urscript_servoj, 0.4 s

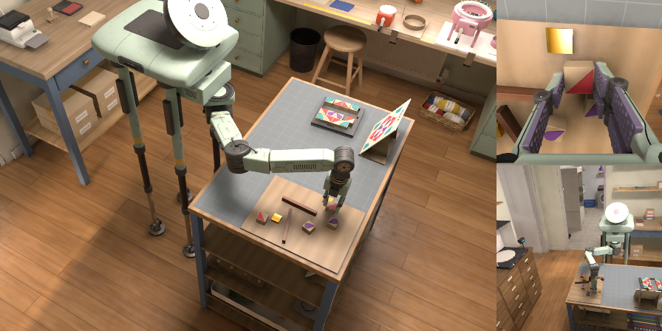R joints 50 104 -83 73 -79 101 -71, 811 -132 58, 0 0 -100, 100 9 0, 35. Torso joints 580. Base. Camera 1055 -1203 1455, -32 57 -75, 86 51 2
servoj([0.8777, 1.8101, -1.4405, 1.2677, -1.3757, 1.7641, -1.2347])
rq_move(180)
set_torso([0.580])
set_base([0.000, 0.000, 0.0000])

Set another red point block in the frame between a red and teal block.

servoj([0.8756, 1.8516, -1.3917, 1.4406, -1.3086, 1.7791, -1.0422])
rq_move(190)
